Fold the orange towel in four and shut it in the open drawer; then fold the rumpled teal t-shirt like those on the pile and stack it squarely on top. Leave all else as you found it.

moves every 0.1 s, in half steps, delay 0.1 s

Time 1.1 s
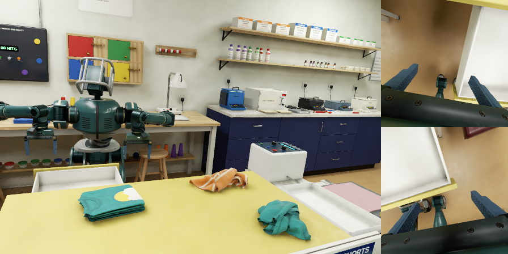C514 R323630579501600499404500471110e255587610 L441629585500600500405500470110e473588652

hold
R500498500 L500498500
R500490500e500490500 L500490500e500490500
R500480500e500480500 L500480500e500480500
R500472500e500470500 L500472500e500470500
R500464500e500464500 L500464500e500464500
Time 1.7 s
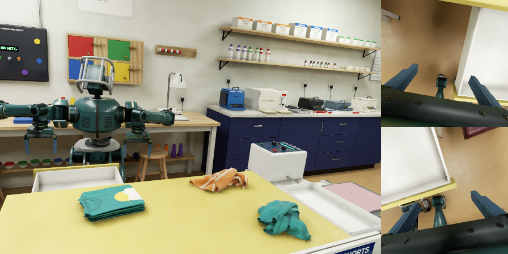C514 R323627579501600499404500471110e255583610 L441626585500600500405500470110e473585652

R500456500e500460500 L500456500e500458500
R500448500e501456499 L500448500e499454499
R500452500e500454500 L500450500e499454499
R500454500e500456500 L500454500e500456500
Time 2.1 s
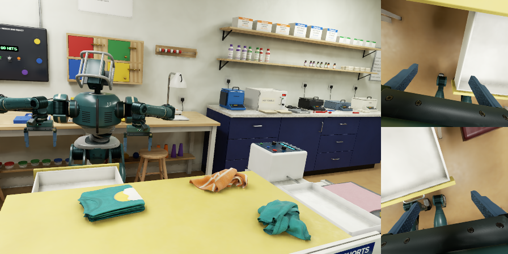C514 R323616579501600499404500472110e255574610 L441616585500600500405500470110e473575652

R500458500e500458500 L500458500e500458500
R500458500e500458500 L500458500e500458500
R500458500e500458500 L500458500e500458500
R500460500e500458500 L500460500e500458500
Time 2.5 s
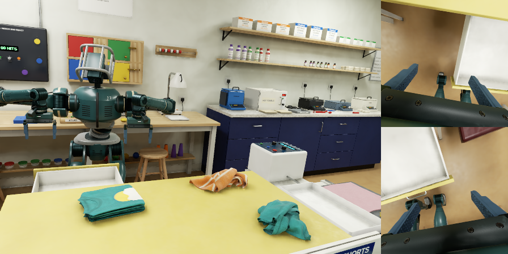C514 R323607579501600499404500471110e255564609 L441606585500600500405500470110e473565652

R500460500e500458500 L500460500e500458500
R500456500e500458500 L500458500e500458500
R500458500e500458500 L500458500e500458500
R500458500e500458500 L500458500e500458500
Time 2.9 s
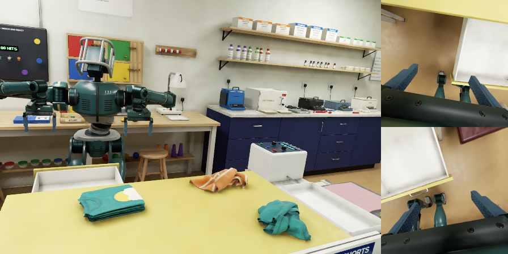C514 R323598579501600499404500471110e255555609 L441597585500600500405500470110e473556652

R500460500e500458500 L500460500e500460500
R500460500e500460500 L500460500e500460500
R500462500e500462500 L500462500e500460500
R500462500e500460500 L500460500e500460500
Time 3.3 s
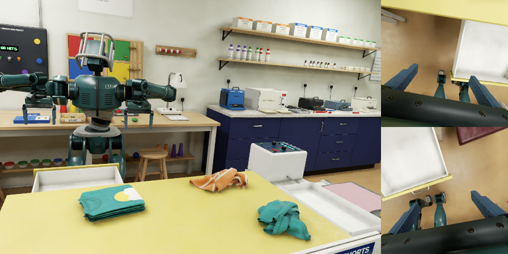C514 R323589579501600499404500471110e255546609 L441588585500600500405500470110e473547652

R500462500e500460500 L500460500e500460500
R500462500e500460500 L500462500e500462500
R500460500e500460500 L500462500e500462500
R500460500e500460500 L500460500e500460500
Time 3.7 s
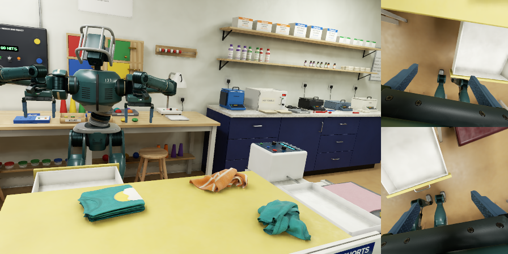C514 R323580579501600499404500471110e255537610 L441579585500600500405500470110e473539652

R500460500e500460500 L500460500e500460500
R500460500e500460500 L500460500e500460500
R500462500e500462500 L500464500e500462500
R500470500e500466500 L500470500e500464500
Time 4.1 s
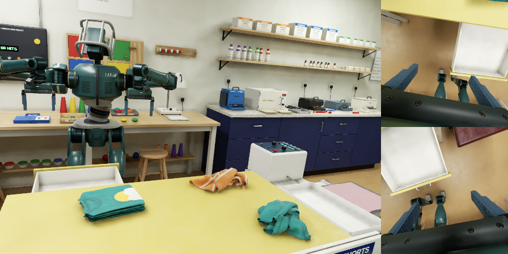C514 R323571579501600499404500471110e255529610 L441571585500600500405500470110e473530652

R500478500e499470501 L500476500e503470500
R500486500e499480501 L500486500e503482500
hold
hold
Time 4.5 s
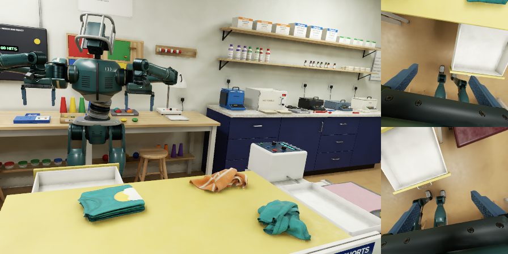C514 R323567579501600499404500471110e255524610 L441566585500600500405500470110e473526652

hold
hold
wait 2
B501502500
B502505501
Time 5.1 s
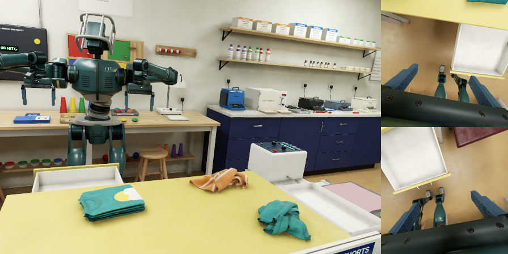C514 R323567579501600499404500471110e255524610 L441567585500600500405500470110e473526652

B504508501
B505511501
B506514501
R500500500 B507517502
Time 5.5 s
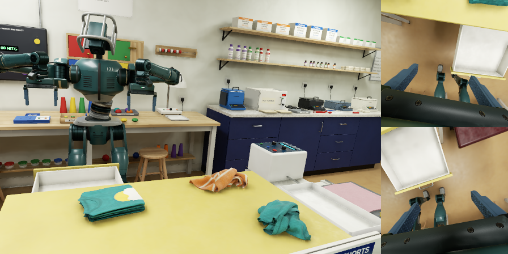C514 R327567579501600499404500471110e258524609 L445567585500600500405500470110e477526652

B509520502
B510522502
B511524503
B512526503
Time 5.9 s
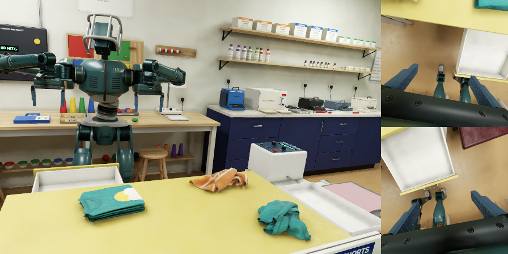C514 R338567577501600499404500471110e271524607 L456567585500600500405500469110e489526651

B513528503
B513531503
B514533504
B515534504
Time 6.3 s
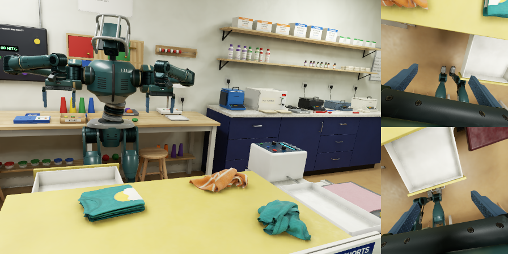C514 R351567576501600500405500470110e282524605 L469567584500600500405500469110e500526651

B516535504
L499500499 B516537504
B517538504
B517538504
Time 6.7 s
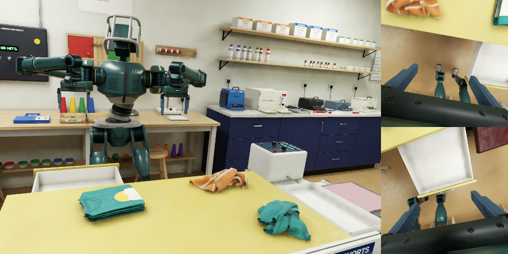C514 R372567573501600500405500468110e305524601 L489567583500600500406500467110e522526651

B517539504
B517539504
B518540504
B518539505
